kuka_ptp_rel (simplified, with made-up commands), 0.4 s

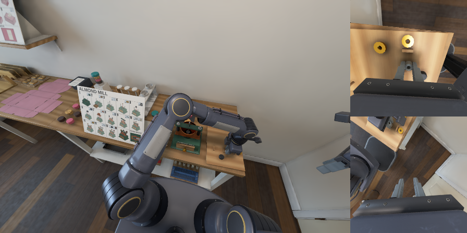R joints 4 -15 -14 98 -23 90 -59, 272 -409 281, 0 0 -100, 64 -77 0, 26. L joints -32 71 34 72 -49 70 -12, 392 -203 27, 0 1 -100, -100 0 0, 19. Torso joints 497. Base. Camera 47 17 657, 63 16 -76, 24 -97 0

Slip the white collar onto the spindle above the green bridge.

L: PTP_REL {A1 0.79, A2 -6.99, A3 1.95, A4 0.99, A5 3.38, A6 5.40, A7 -2.10}
L: GRIP(0.0)
